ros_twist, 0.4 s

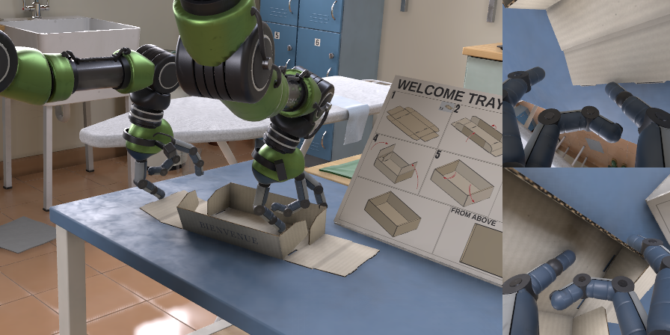R 574 -66 22, 24 -16 -96, 66 -70 28, 20, tips 0 -21 144, 12 54 148, -12 -22 98. L 535 190 42, 50 -6 -86, -81 33 -49, 30, tips 0 31 146, 12 -54 147, -12 22 97. Base. Camera -460 -764 504, 76 58 -30, 62 -78 5

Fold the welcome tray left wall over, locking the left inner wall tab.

right_twist: {linear: {x: -0.001, y: 0.001, z: 0.001}, angular: {x: 0.00, y: 0.00, z: 0.00}}
right_gripper: {position: 0.036}
right_thumb: {thumb_x: 0.000, thumb_y: -0.003, thumb_z: 0.001}
right_index: {index_x: 0.000, index_y: 0.012, index_z: -0.008}
right_middle: {middle_x: 0.000, middle_y: 0.000, middle_z: 0.000}
left_twist: {linear: {x: 0.001, y: -0.038, z: 0.039}, angular: {x: 0.00, y: 0.00, z: 0.00}}
left_gripper: {position: 0.012}
left_thumb: {thumb_x: 0.000, thumb_y: -0.035, thumb_z: -0.006}
left_index: {index_x: 0.000, index_y: 0.000, index_z: 0.000}
left_middle: {middle_x: 0.000, middle_y: 0.000, middle_z: 0.000}
cmd_vel: {linear: {x: 0.000, y: 0.000}, angular: {z: 0.000}}
